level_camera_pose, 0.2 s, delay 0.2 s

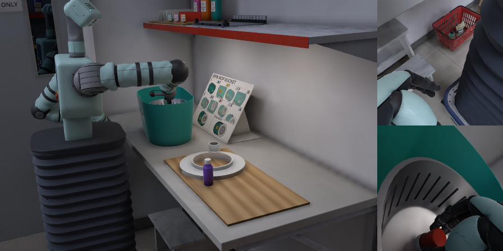R -120 506 1856, 0 100 3, 0 -3 100, 20, tips 13 22 104, 20 54 105, 5 55 105. L -474 731 1894, -39 77 -51, -87 -49 -7, 81, tips 13 10 103, 18 -89 104, 3 -90 105. Base. Camera 1501, -1 29 96, 100 5 0
R470626714500600503500497600020t500500500i500500500m500500500 L381683723461577449413451493081t500500500i500500500m500500500 B500500500

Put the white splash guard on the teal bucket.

R470626714500600503500497600032t500495500i500506500m500507500 L381683724
